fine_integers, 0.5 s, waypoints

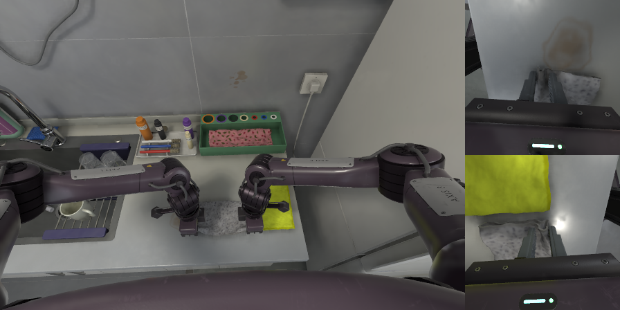R 347 -77 17, -9 0 -100, -100 -1 9, 21. L 348 113 17, -9 0 -100, 100 0 -9, 20. Base. Camera 127 -3 768, 56 -3 -83, -5 -100 0
34667,-7666,1694,21878,-21623,-939,2084,34824,11345,1694,-21719,-21827,992,2025,0,0,0

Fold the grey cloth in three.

34028,-7672,1548,21918,-21672,-838,3390,34108,11358,1552,-21765,-21840,815,3327,0,1,2
